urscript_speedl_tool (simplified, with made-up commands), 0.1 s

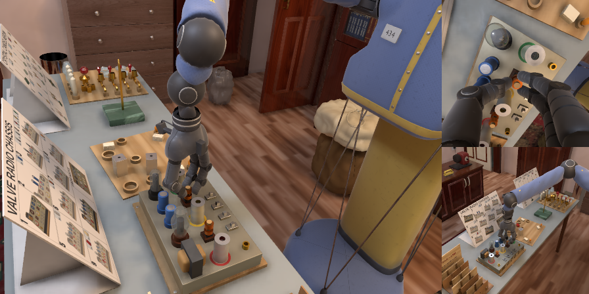R -40 545 638, 2 100 2, 62 -3 79, 8, tips 0 -17 176, 15 13 178, -15 15 178. Base. Camera 651, 4 55 83, 100 -8 0

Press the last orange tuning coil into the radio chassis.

speedl(in_tool([0.001, -0.001, 0.012, -0.09, 0.01, 0.00]), a=5)
rq_move(255)
set_thumb([0.000, 0.031, -0.017])
set_index([0.000, -0.024, -0.009])
set_middle([0.000, -0.021, -0.016])
set_base([0.000, 0.000, 0.00])
